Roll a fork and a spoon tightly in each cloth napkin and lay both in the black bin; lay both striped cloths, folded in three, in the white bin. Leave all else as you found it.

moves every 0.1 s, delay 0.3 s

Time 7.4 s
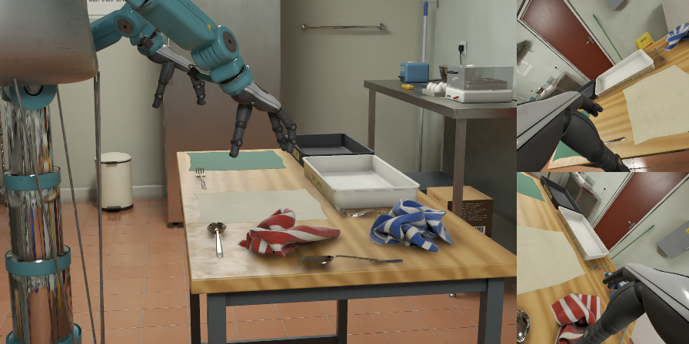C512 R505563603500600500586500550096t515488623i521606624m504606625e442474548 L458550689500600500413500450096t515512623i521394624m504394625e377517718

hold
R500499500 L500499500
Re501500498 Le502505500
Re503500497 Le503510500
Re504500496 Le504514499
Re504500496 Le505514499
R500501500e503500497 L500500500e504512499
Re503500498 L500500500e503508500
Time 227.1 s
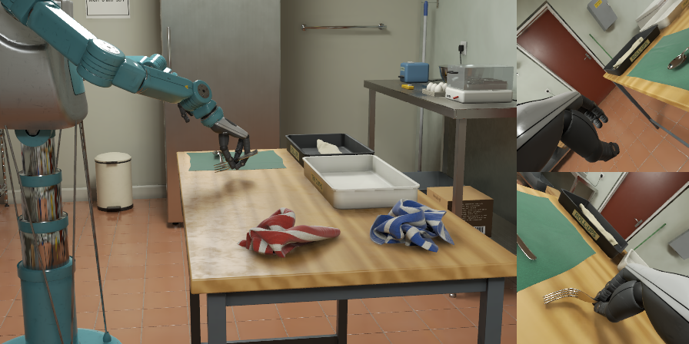C512 R489599745502600500597498525000t514542623i521548625m504551624e411527696 L453586882517598500402517502040t515481625i521426625m504426625e353538910

hold
hold
R497497513500501502500 L498500496500500499500
R495494526499502504500 L497500490500500498500
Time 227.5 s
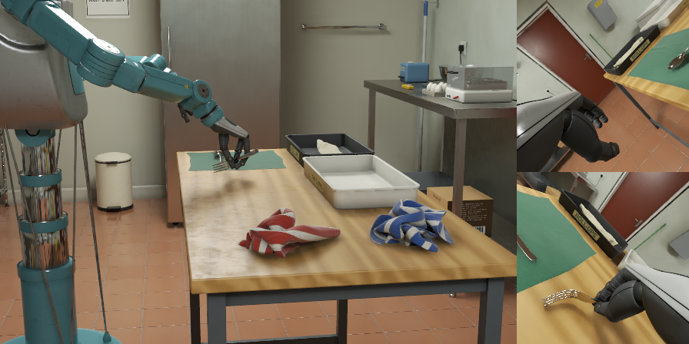C512 R489599745502600500597498525000t513542623i522547625m504551624e411527696 L453586882517598500402517502040t515481625i521426625m504426625e353538910

R494492534499503505500 L497501488500500498500
R493493535499503505500 L497501488500500498500
R493493537499503505500t503507498i499494498m500499500 L496501488500500497500
R492494538499503506500t502504499i499496498m501500500 L496501488500500497500
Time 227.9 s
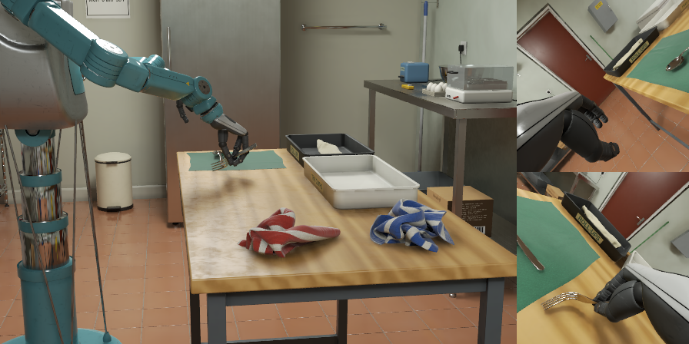C512 R487597754497600499597503523000t513543623i522547625m504551624e414528701 L452586879519598500402519502040t515481625i521426625m504426625e352540908

R492495539499503506500t502503500i499497499 L497500488
R492496539499503506500e512498532 L497501488500500498500
R492497539499503506500 L497501488500500497500
R492498538499503506500 L496501488
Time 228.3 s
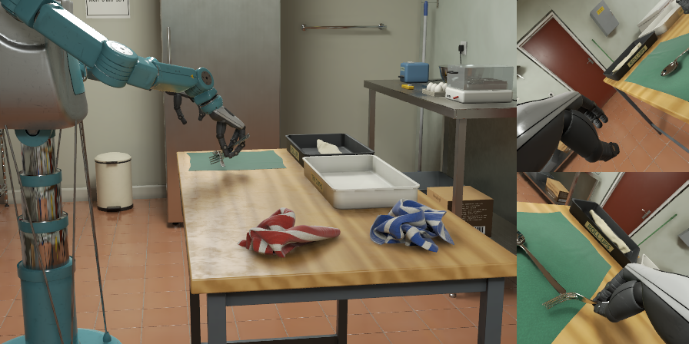C512 R484595770489599498598512518000t513541624i521547624m505551624e418529712 L450586874523597500403523502040t515481625i521426625m504426625e350543906

R492500536499503505500m499499500 L496501488500500498500
R493501535499503505500 L497501488499500498500
R494502533499503505500 L497501488499500497500
R494502531499503504500t503505499 L496501489
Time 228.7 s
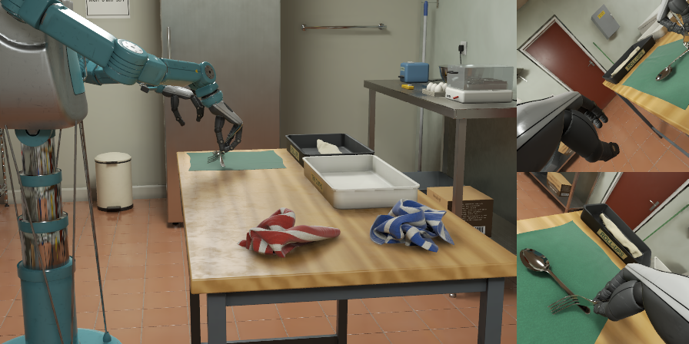C512 R480594786480598498597520513000t513541624i521548625m505551625e422528726 L449586869526597500404526502040t515481625i521426625m504426625e348546903

R494504527499502504500i499495498 L496500488500500498500
R495506523500502503500 L496500488500500497500
R496507519500502503500 L496501488
R496507515 L497501488500500498500
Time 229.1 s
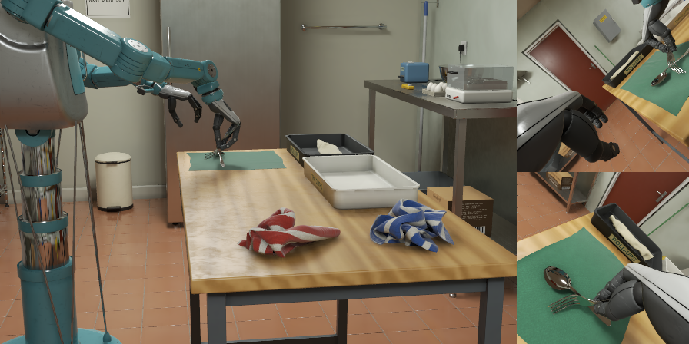C512 R478595799473596497596527509000t513541624i521548625m504551625e422528741 L448586864529596499404529502040t515481625i521426625m504426625e346549900

R498506509500501501500i500495498 L497501488500500498500
R499506504500501501500e500495509 L497501488500500497500
Re502495505 L498500493
hold
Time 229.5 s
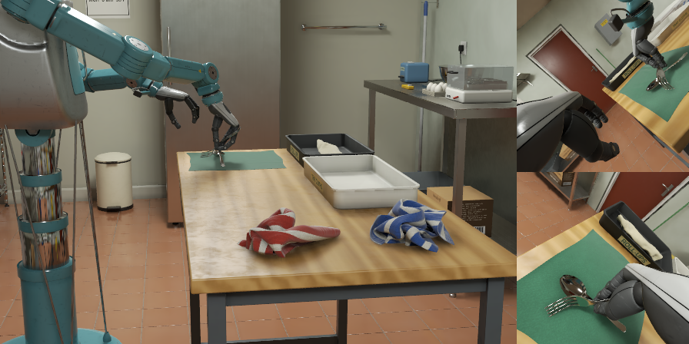C512 R476598806470595498595530507000t513542624i521548625m504551625e421527750 L446587859533595499405533501040t515481625i521426625m504426625e344551896

hold
R500500500
hold
R500499499502504501500
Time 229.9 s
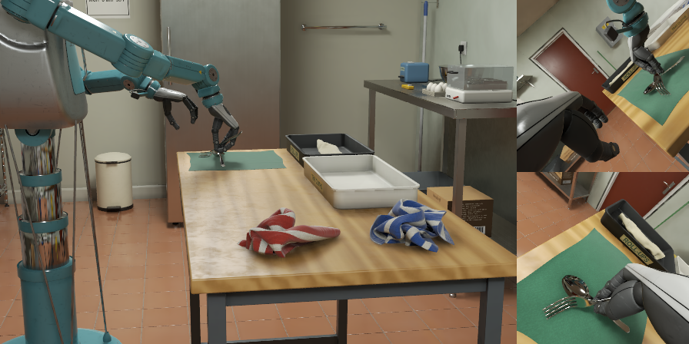C512 R476599806469595498595531507000t513542624i522548625m504551625e421526752 L446587857534594499406534502040t515481625i521426625m504426625e343552894

R500498499504509502500e504498493
R499499499505512502500
R499500499505512502500
R499501498506512502500 L500500500
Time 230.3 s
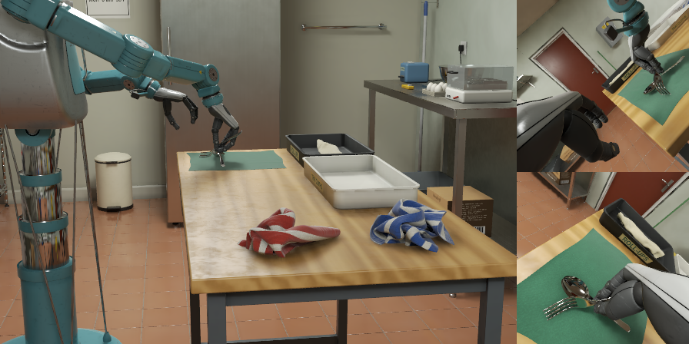C512 R476599806468595503595532502000t513542624i522548625m504551625e422526750 L446587857534594499406534502040t515481625i521426625m504426625e343552894

R498502498506512502500
R498503499505512502500
R499503499505511502500
R499503499505511502500
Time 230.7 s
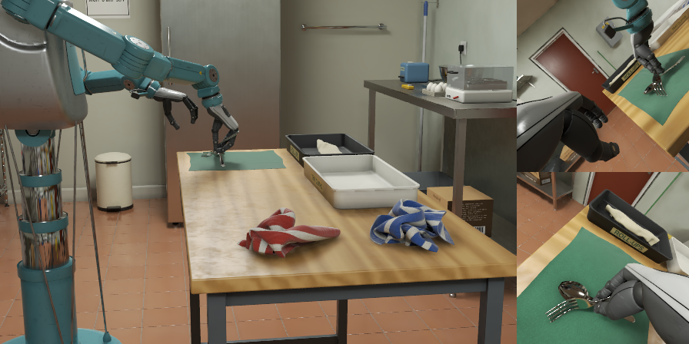C512 R475599806467593516593535488000t513542624i522548625m504551625e422527746 L446587857534594499406534502040t515481625i521426625m504426625e343553894

R499503498505512502500
R499503498506512502500
R499503499506511502500
R499503499505511502500
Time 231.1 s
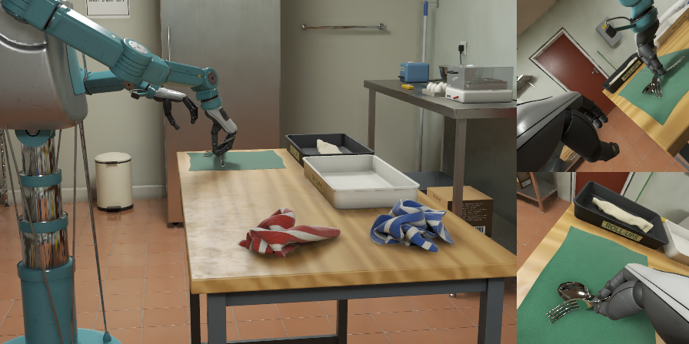C512 R475600806468590529589539475000t513542624i522548625m504551625e421529744 L446587857534594499406534502040t515481625i521426625m504426625e343553894

R499503499505512502500e499502495
R499503499505512502500
R500502499505511502500
R499502499503507501500
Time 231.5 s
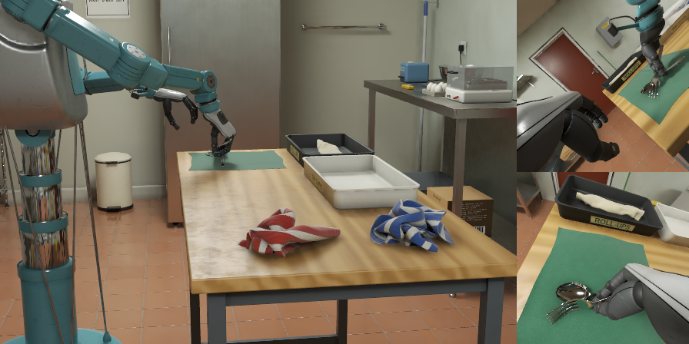C512 R474601806472587541582544464000t513542624i522548625m504551625e420531742 L446587857534594499406534502040t515481625i521426625m504426625e343552894

hold
R500500500
hold
hold
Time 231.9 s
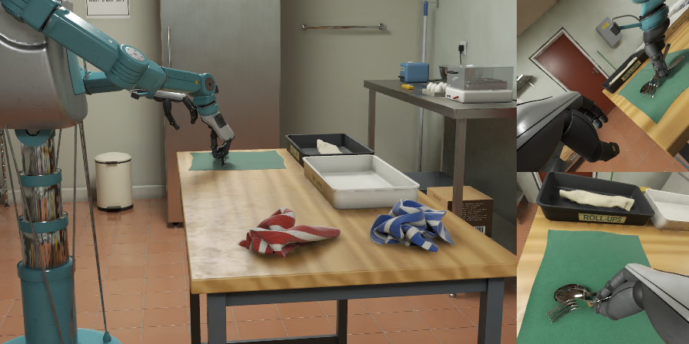C512 R474602806475584548577547457000t513542624i522548625m504551625e419533740 L446587857534594499406534502040t515481625i521426625m504426625e343552894

R500498500501501500500
R500496500501503501500
R500496500501504501500
R500495500501503501500
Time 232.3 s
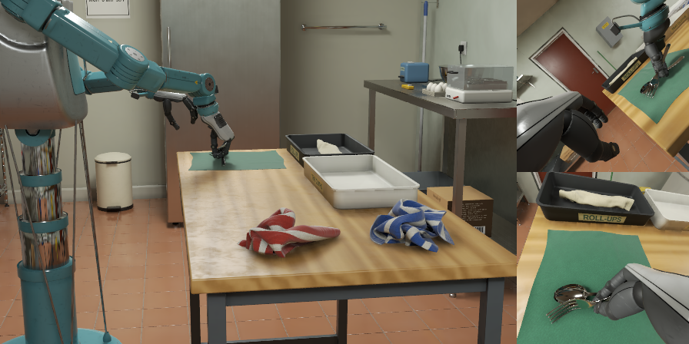C512 R474602806475584548577547457000t513542624i522548625m504551625e419533740 L446587857534594499406534502040t515481625i521426625m504426625e343552894

R500496500501503501500
R501496500502504502500
R501496500502504502500
R501496500501504501500
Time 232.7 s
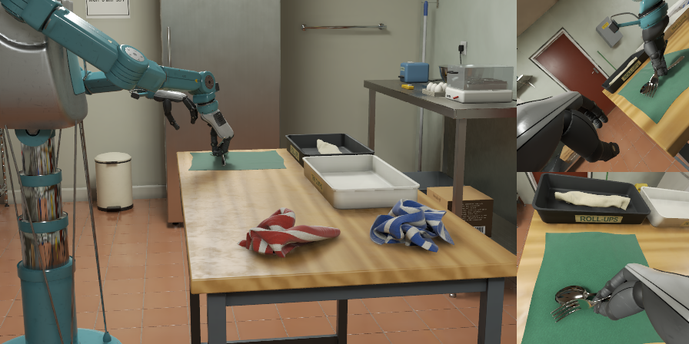C512 R474600806477583551574549454000t513542624i522548625m504551625e419533739 L446587857534594499406534502040t515481625i521426625m504426625e343552894

R502497501501503501500
R503499502501503501500
R503501502501504501500
R502503501501504501500
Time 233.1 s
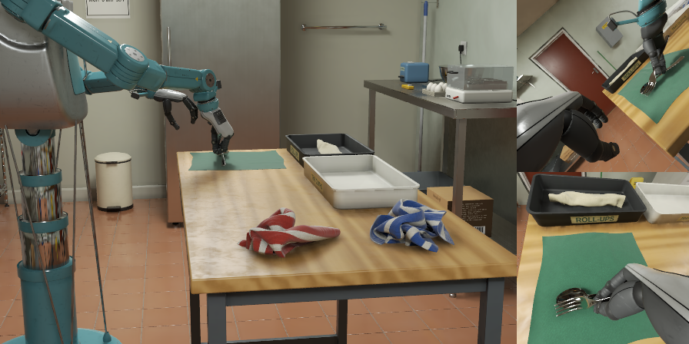C512 R475598806478581554570552451000t513542624i522548625m504551625e419532739 L446587857534594499406534502040t515481625i521426625m504426625e343552894

R501504500501503501500
R501504500502503501500
R501504501502504501500
R501504500501504501500
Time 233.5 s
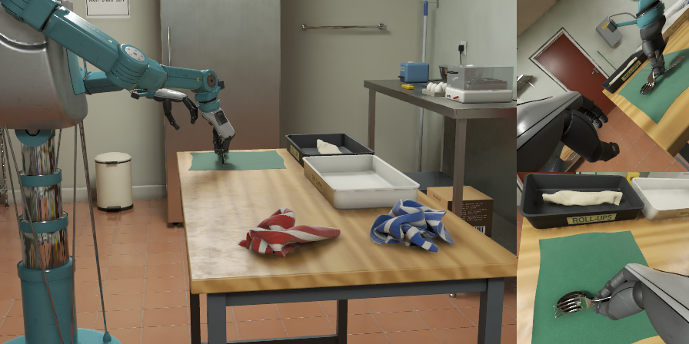C512 R476599807479580556567554448000t513542624i522548625m504551625e419532741 L446587857534594499406534502040t515481625i521426625m504426625e343552894

hold
R500501500
hold
hold
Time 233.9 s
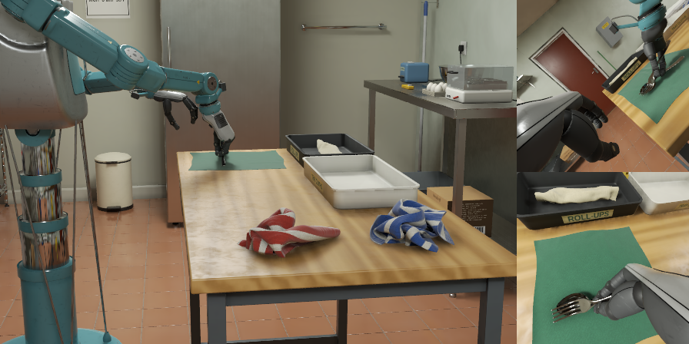C512 R477601807481579559564555446000t513542624i522548625m504551625e419533741 L446587857534594499406534502040t515481625i521426625m504426625e343552894

R501499500497494497500t503506498i499494498m501498499
R501498501494489495500t503510497i498491497m501497499
R502498502492486494500t503511496i498490496m500497498
R502498502492486493500t503512496m500496498
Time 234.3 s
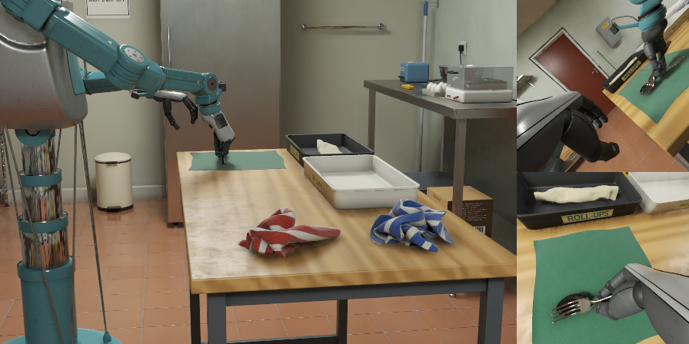C512 R477601807480580557566553448000t513542624i522549625m504551625e419533742 L446587857534594499406534502040t515481625i521426625m504426625e343552894

R502498502492486493500
R501498501492486494500t503509497i499494497m500498499
R501498501492486494500t501503499i500498499m500499500
R501499501492486493500t500499500i500501500m500501500
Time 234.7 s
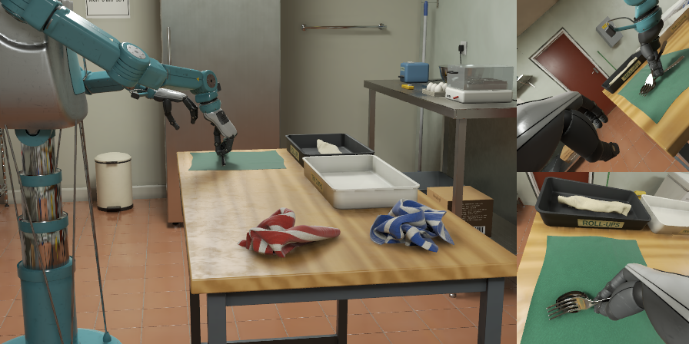C512 R477600807478588543580541457000t512542624i521547625m504550625e420531744 L446587857534594499406534502040t515481625i521426625m504426625e343552894

R501499502492486493500t500499500i500502501
R501499502492487494500t501501500i500501501
R501499501492487494500t501501500i500502501e503494502
R501499501492486494500t501499500i500502501m500502500
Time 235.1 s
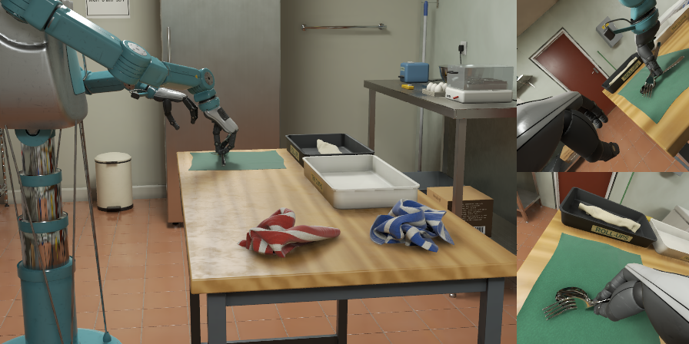C512 R478600807479594527591528471000t511540624i521547624m504551625e420530745 L446587857534594499406534502040t515481625i521426625m504426625e343552894

R501499501492486493500t502492500i500510501m500508501
R501500501492486493500t502498500i500507501m500502500
R501500501492486494500t502494500i500509500m500506500
R500500501493487494500t502491500i500511500m500510500
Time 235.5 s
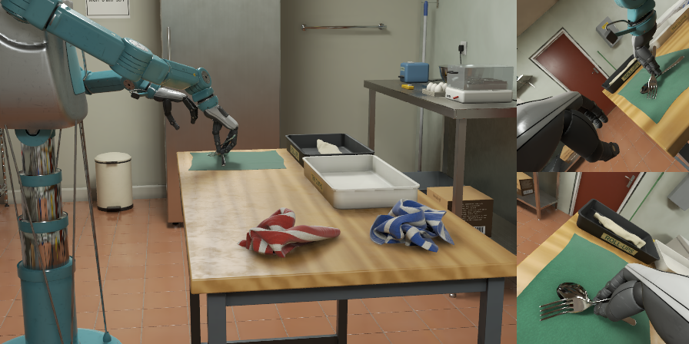C512 R478600807484598512598517487000t512538624i521551626m504554625e421528746 L446587857534594499406534502040t515481625i521426625m504426625e343552894

R500500500496492496500t501489500i500511499m500512500
Rt501493500
R500500500m500503500
hold
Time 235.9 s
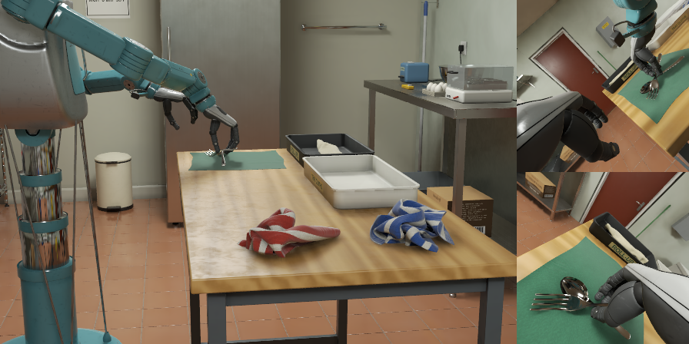C512 R479600807492600500600508503021t514529624i521564626m504565625e421528746 L446587857534594499406534502040t515481625i521426625m504426625e343552894

hold
hold
hold
R500503500500499498500t500502500m500499500
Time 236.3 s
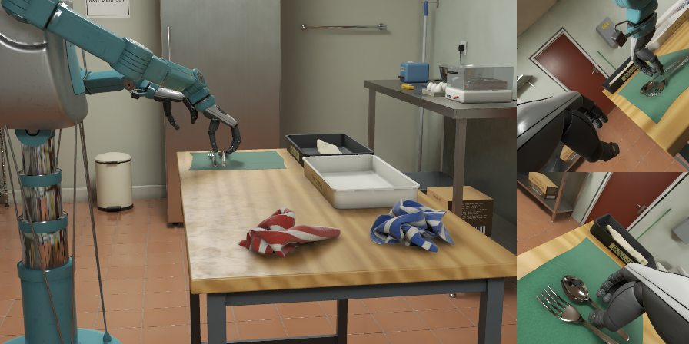C512 R479600807492600500600508503027t515526624i521568625m504568625e421528746 L446587857534594499406534502040t515481625i521426625m504426625e343552894

R500505499500499496500t500503500
R500506499500499495500t501509498i500495499m500498499
R501505499500499495500t500501500i500499500m501500500
R500504499500499496500t500506499i500497500m500498500
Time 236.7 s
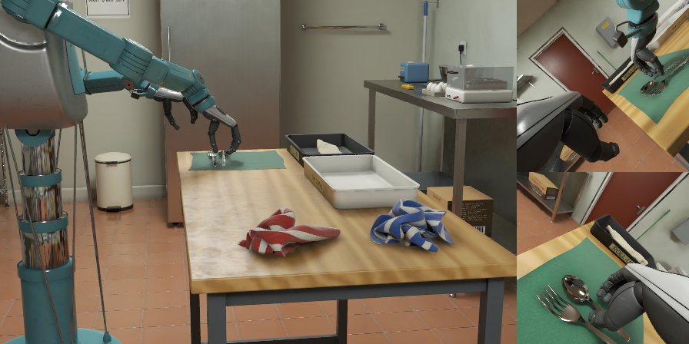C512 R479601806494600500600506504025t515527624i521568625m504568625e421528745 L446587857534594499406534502040t515481625i521426625m504426625e343552894

R500503500500499497500t500497501i500500501m500499501
Rt500502500i500499500m500499500
Rt500497501m500499500
R500500500
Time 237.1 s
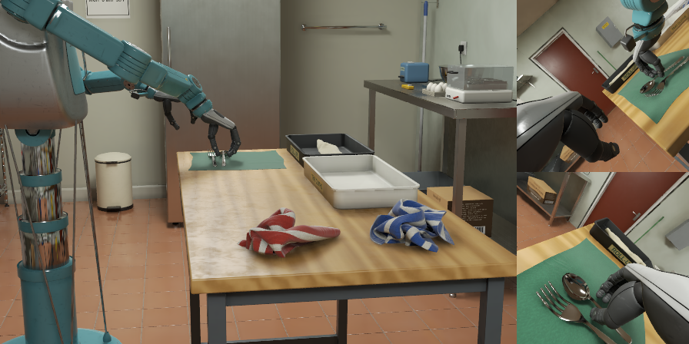C512 R479603806500600500600500505018t515532624i521565625m504566625e420530744 L446587857534594499406534502040t515481625i521426625m504426625e343552894

hold
Rt500503500i500499500m500498500
Rt500506500i500496500m500495500
hold
Rt500505500i500496500m500495500
Rt500505500i500496500m500495500
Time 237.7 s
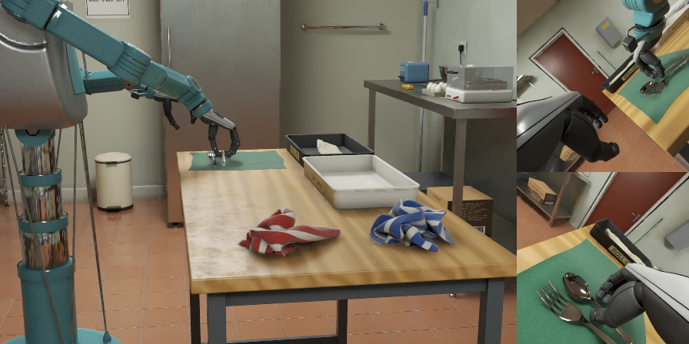C512 R479603806501600500600499506015t515532625i521563625m504563625e420530744 L446587857534594499406534502040t515481625i521426625m504426625e343552894

Rt500505500i500496500m500495500
Rt500505500i500496500m500495500
Rt500500499i500496501m500499500
Rt500503499i500499500m500499499
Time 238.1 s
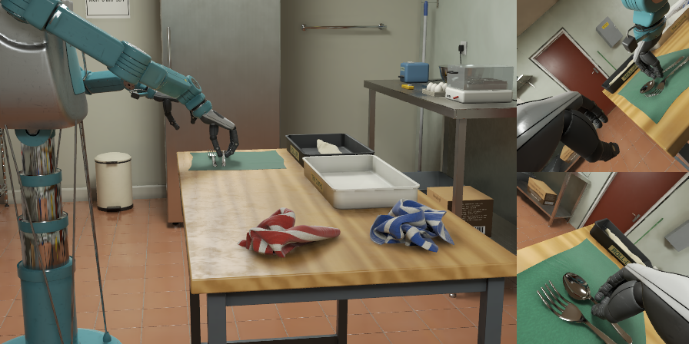C512 R479603806501600500600499505004t515538625i521558625m504557625e420530744 L446587857534594499406534502040t515481625i521426625m504426625e343552894

Rt500508498i500498499m500498499
Rt501512496i499496497m500497498
Ri499495498
Rt501510497i499494498m500496499
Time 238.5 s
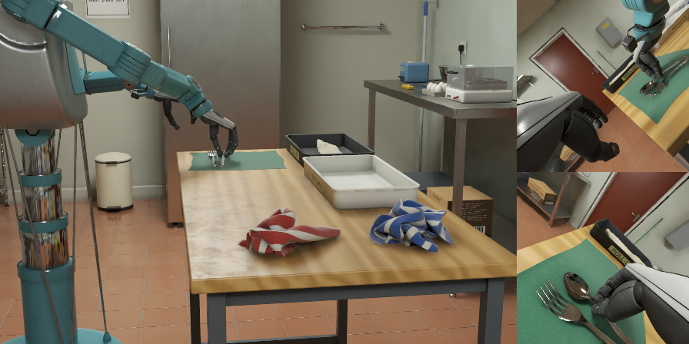C512 R479603806501600500600499505002t515539625i521557626m504556625e420530744 L446587857534594499406534502040t515481625i521426625m504426625e343552894

Rt500506499i500495499m500497500
Rt500504499i500495498
Rm500498499
hold
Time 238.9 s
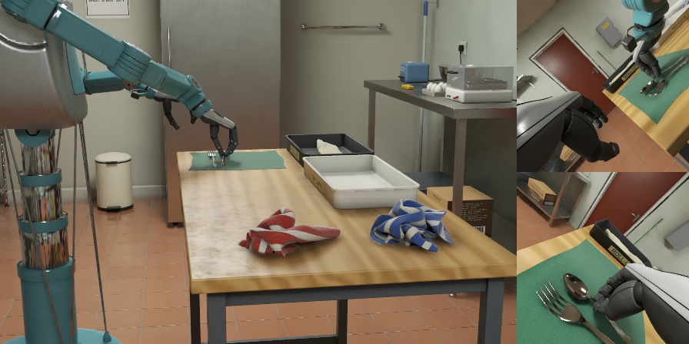C512 R479602806501600500600499505000t515543624i521556625m504555625e420530744 L446587857534594499406534502040t515481625i521426625m504426625e343552894

hold
R499499499500499500500
R498496499500498500500
R497494499500497500500i500498500
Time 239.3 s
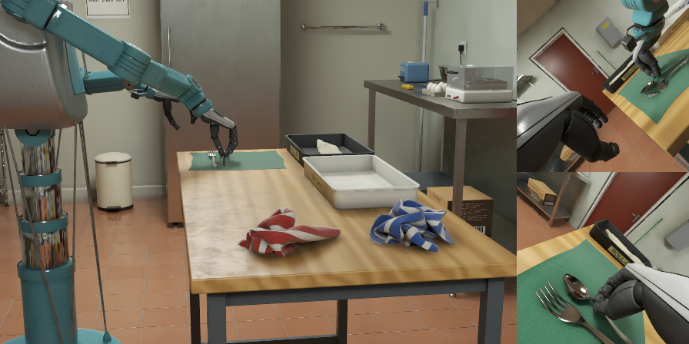C512 R479602806501600500600499505000t515543624i521555624m504554625e420530744 L446587857534594499406534502040t515481625i521426625m504426625e343552894

R496493500500497500500t501505498
R495494499500497500500t501506498i500497499m500499499
R493495500500497500500t501507498
R493497499500496500500
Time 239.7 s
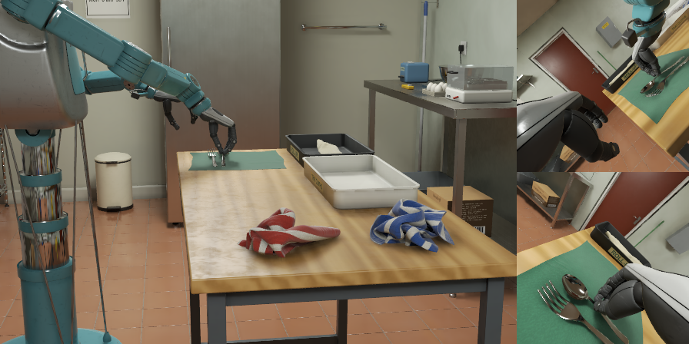C512 R478600806501600500600499509000t515544623i521555625m504553625e421529741 L446587857534594499406534502040t515481625i521426625m504426625e343552894

R492499499500496500500
R492501500500497500500e502498494
R493503499500498500500t501502499i500498499m501500500
R495504499500498500500t501500500i500499500m500500501
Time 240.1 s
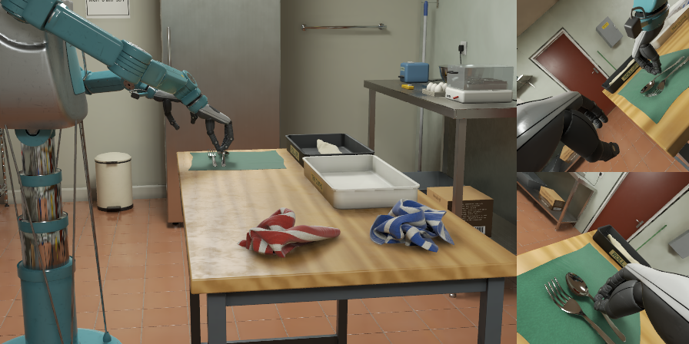C512 R475598806501600500599499514000t515546623i521555625m504553624e421529738 L446587857534594499406534502040t515481625i521426625m504426625e343552894

R497505500500497501500
R498505500
R499504500500498500500
R499503500
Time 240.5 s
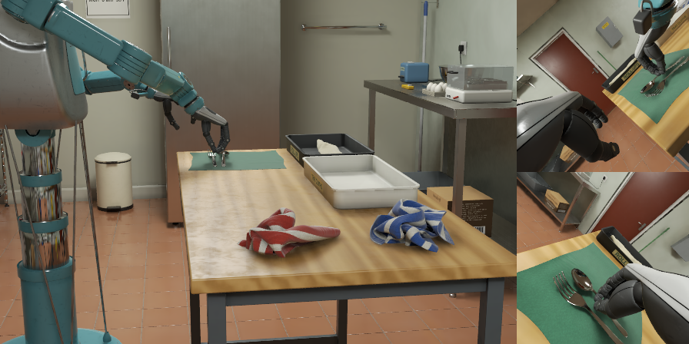C512 R473600806501600500598499518000t515544624i521556625m504554625e422529736 L446587857534594499406534502040t515481625i521426625m504426625e343552894

hold
hold
hold
R502498500500502500500t500501500i500499500m500501500
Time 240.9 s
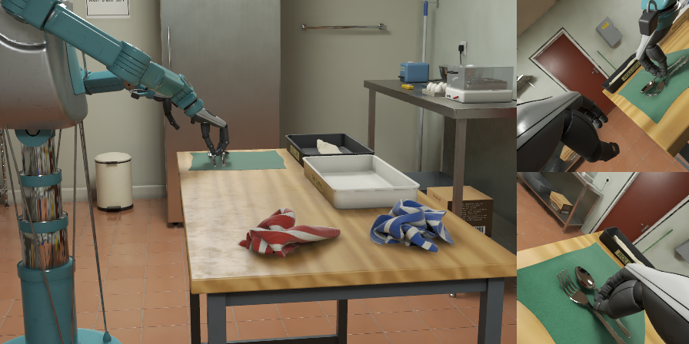C512 R473601806501600500598499520000t515544624i521555625m504553625e421530736 L446587857534594499406534502040t515481625i521426625m504426625e343552894

R504496501500503500500t500494500i500503500m500505500
R505496501500504500500t500487501i500508500m500510500
R506497501500504500500t500486500i500509500m500510500
R507498501500504500500t500490500
R507499501500504500500t500495500
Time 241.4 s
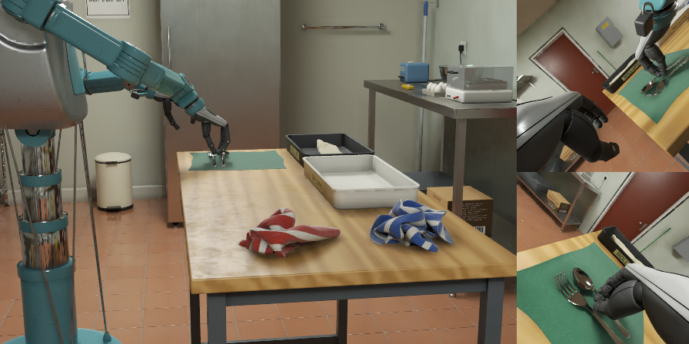C512 R474600806501600500599499516004t515539624i521558625m504558625e422529737 L446587857534594499406534502040t515481625i521426625m504426625e343552894

R506499501500503500500
R506500501500503500500
R507500500500504500500
R507501500500504500500
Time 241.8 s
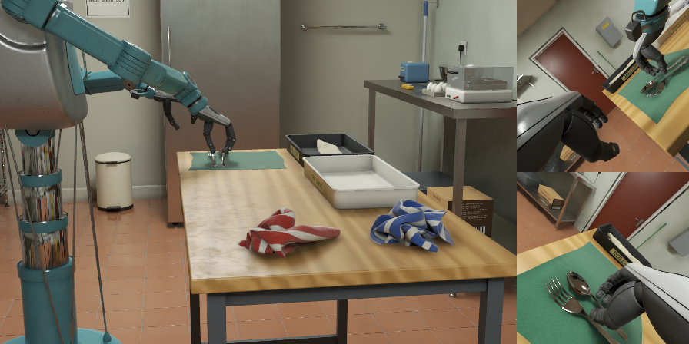C512 R477600806501600500599499511020t515529624i521565625m504565625e422529740 L446587857534594499406534502040t515481625i521426625m504426625e343552894

R504502501
R501504501
R500506500
R500506500
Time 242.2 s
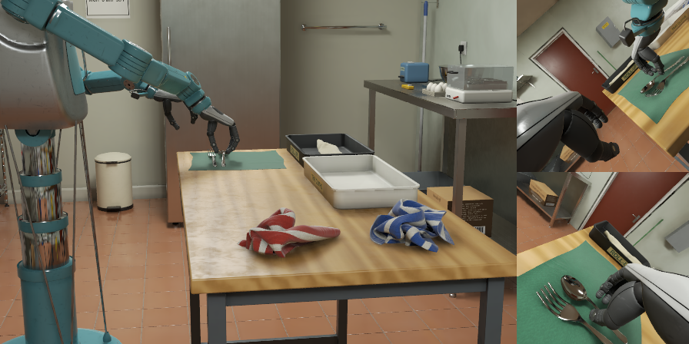C512 R479600806500600500600500506021t515529624i521565625m504565625e421529743 L446587857534594499406534502040t515481625i521426625m504426625e343552894

R500506500
R500505500
R500504500
hold
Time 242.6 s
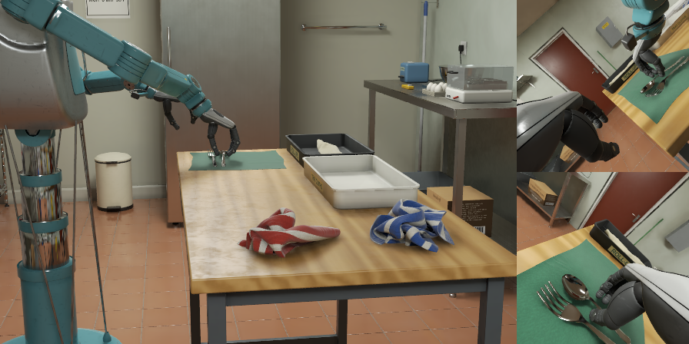C512 R479602806501600500600499506021t515529624i521565625m504565625e420530744 L446587857534594499406534502040t515481625i521426625m504426625e343552894

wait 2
Rt500505500i500496500m500495500
hold
Rt500505500i500495500m500495500
Rt500504500i500495500m500495500
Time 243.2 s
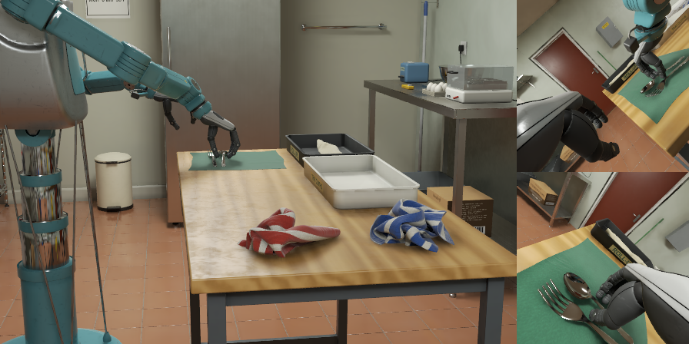C512 R479603806501600500600499506021t515529624i521565625m504565625e420530744 L446587857534594499406534502040t515481625i521426625m504426625e343552894

Rt500504500i500495500m500495500
Rt500504500i500495500m500495500
Rt500504500i500495500m500495500
Rt500499500i500495500m501500500
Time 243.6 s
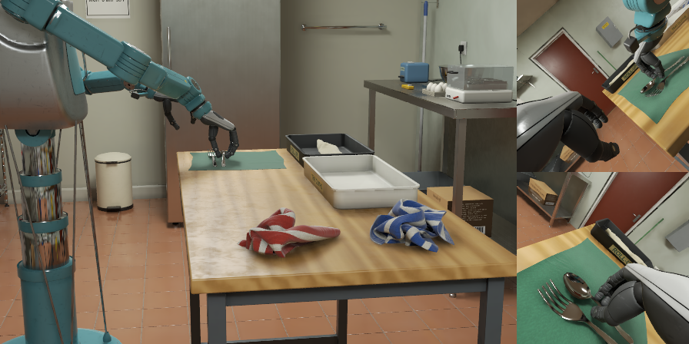C512 R479603806501600500600499506008t515535624i521558625m504558625e420530744 L446587857534594499406534502040t515481625i521426625m504426625e343552894

Rt500503499i500498499m500499499
Rt501508497i499497498m500498498
Rt501512496i499496497m500497498
hold
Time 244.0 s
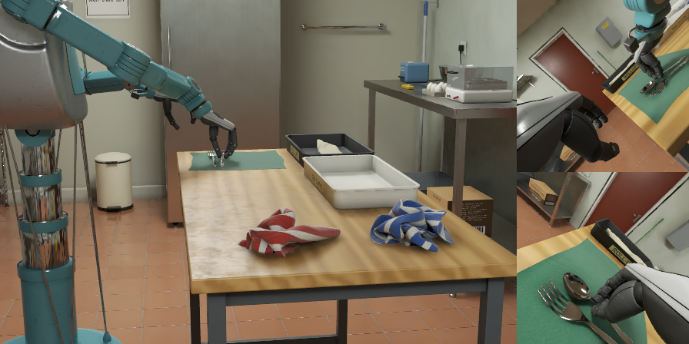C512 R479603806501600500600499506004t515535625i521554626m504555626e420530744 L446587857534594499406534502040t515481625i521426625m504426625e343552894

Rt500509497i500495498
hold
hold
R500500500
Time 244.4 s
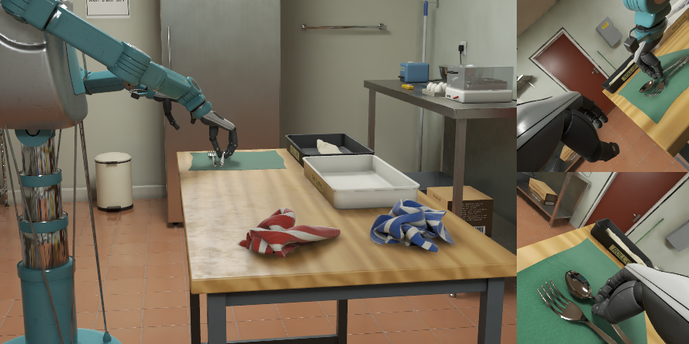C512 R479603806501600500600499506001t516538624i521555625m504555625e420530744 L446587857534594499406534502040t515481625i521426625m504426625e343552894

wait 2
R499498500
R499496500
R500495500
R499495500
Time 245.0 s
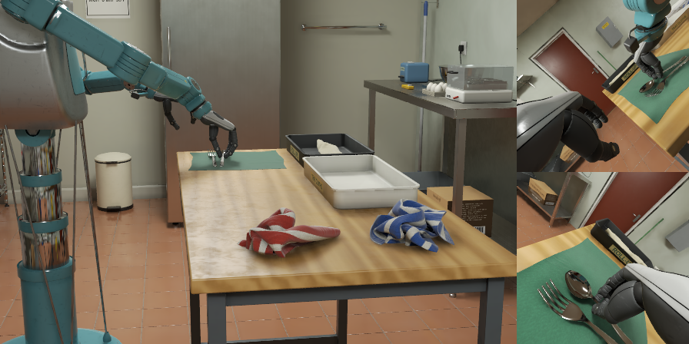C512 R479603806501600500600499506001t516538624i521555625m504555625e420530744 L446587857534594499406534502040t515481625i521426625m504426625e343552894

R499495500
R499495500
R500496500
hold
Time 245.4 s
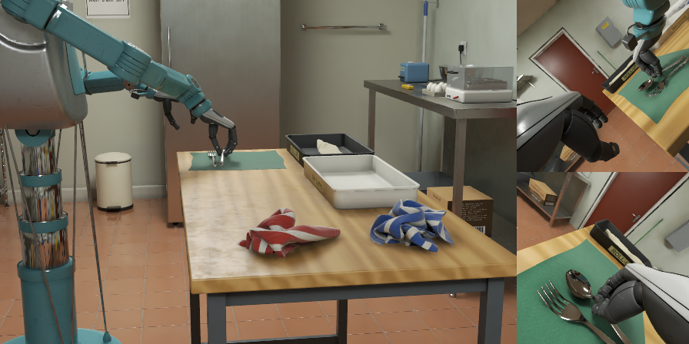C512 R479601806501600500600499506001t515538624i521554625m504555625e421530743 L446587857534594499406534502040t515481625i521426625m504426625e343552894

R500500500
hold
R499500500
R497498500500499500500
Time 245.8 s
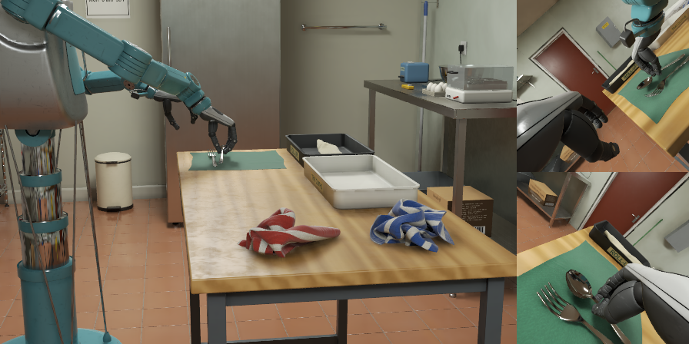C512 R479600806501600500600499506001t515538624i521554625m504555625e421529743 L446587857534594499406534502040t515481625i521426625m504426625e343552894

R495496499500498500500
R494496499500497500500
R493497500500497500500
R492499500500497500500
R492500499500497500500
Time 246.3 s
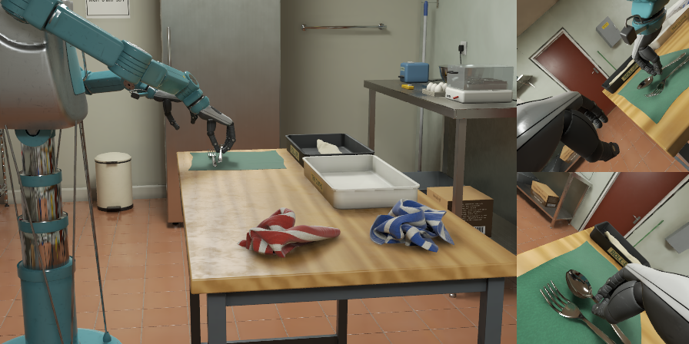C512 R477599806501600500600499509001t515538624i521554625m504555625e421529740 L446587857534594499406534502040t515481625i521426625m504426625e343552894

R492501499500497500500e501499494
R492503500500497500500e501499495
R494504500500497500500
R495504500500497500500
